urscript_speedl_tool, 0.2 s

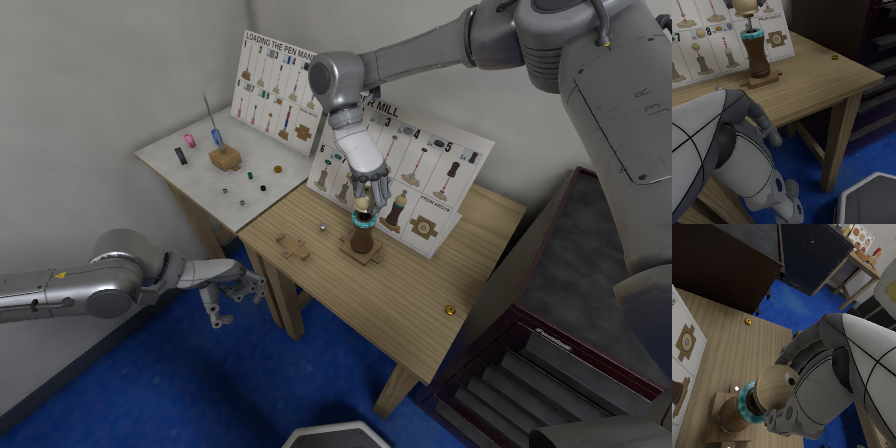R 64 436 446, 0 100 0, 47 0 -88, 47, tips 13 19 134, 26 82 135, 7 82 135, -11 47 60. L -179 562 249, 32 88 -36, -74 0 -67, 27, tips 15 -21 122, 17 -81 123, 7 -47 80, -11 -43 71. Base. Camera 624, 0 76 65, 100 0 0

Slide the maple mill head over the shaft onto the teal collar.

speedl(in_tool([0.002, 0.001, 0.002, 0.00, 0.01, 0.20]), a=5) # right
rq_move(175) # right
set_thumb([-0.003, 0.005, -0.004]) # right
set_index([0.000, 0.000, 0.000]) # right
set_middle([0.000, 0.000, 0.000]) # right
set_ring([0.000, 0.000, 0.000]) # right
speedl(in_tool([0.001, -0.002, 0.000, 0.00, 0.00, 0.00]), a=5) # left
rq_move(187) # left
set_thumb([0.000, 0.000, 0.000]) # left
set_index([0.000, 0.000, 0.000]) # left
set_middle([0.000, 0.000, 0.000]) # left
set_ring([0.000, 0.000, 0.000]) # left
set_base([0.000, 0.000, 0.00])
